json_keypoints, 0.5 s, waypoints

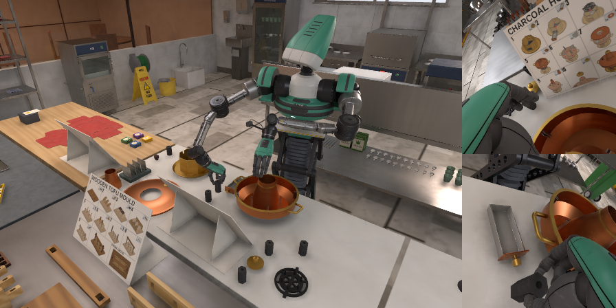R 458 -314 99, 1 0 -100, -56 83 -1, 14, tips 15 27 124, 15 66 125, 7 44 66, -10 40 58, -21 40 53. L 490 -84 257, 0 0 -100, -100 0 0, 96, tips 15 12 123, 21 -106 124, 4 -106 125, -13 -107 122, -28 -104 102. Base. Camera 1627 262 981, -80 -34 -48, -39 92 0
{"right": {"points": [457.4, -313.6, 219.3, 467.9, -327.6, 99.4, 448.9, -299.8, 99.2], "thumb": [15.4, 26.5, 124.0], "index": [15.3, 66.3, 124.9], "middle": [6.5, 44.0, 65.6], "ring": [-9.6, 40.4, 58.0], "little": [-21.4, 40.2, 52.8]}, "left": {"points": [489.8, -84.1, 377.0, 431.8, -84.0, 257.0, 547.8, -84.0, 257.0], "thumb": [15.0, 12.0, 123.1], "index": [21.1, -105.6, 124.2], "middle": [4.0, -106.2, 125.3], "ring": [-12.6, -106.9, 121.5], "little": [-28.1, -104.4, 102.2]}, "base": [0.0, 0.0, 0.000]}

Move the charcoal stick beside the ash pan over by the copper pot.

{"right": {"points": [515.5, -276.5, 226.2, 518.7, -286.1, 106.2, 514.1, -266.7, 106.2], "thumb": [16.5, 41.1, 120.3], "index": [17.1, 53.4, 121.1], "middle": [6.5, 44.4, 62.8], "ring": [-10.2, 41.4, 56.6], "little": [-21.2, 40.7, 51.8]}, "left": {"points": [490.1, -83.8, 377.2, 432.1, -83.8, 257.2, 548.1, -83.7, 257.2]}}
